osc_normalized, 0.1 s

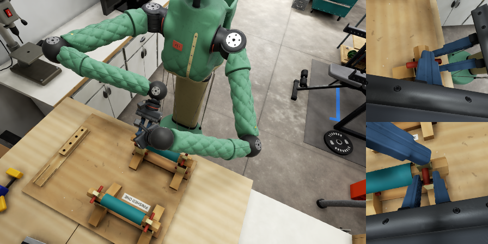R 687 30 195, 71 0 -70, 0 -100 0, 21. L 718 30 224, -22 -66 -71, -95 32 0, 0. Base. Camera 1084 326 1018, -54 -15 -83, -41 91 10

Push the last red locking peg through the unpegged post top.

[-0.071, -0.002, 0.049, 0.000, 0.000, 0.000, -0.09, 0.012, 0.014, 0.073, 0.003, -0.002, 0.000, 0.27, 0.000, 0.000, 0.000]
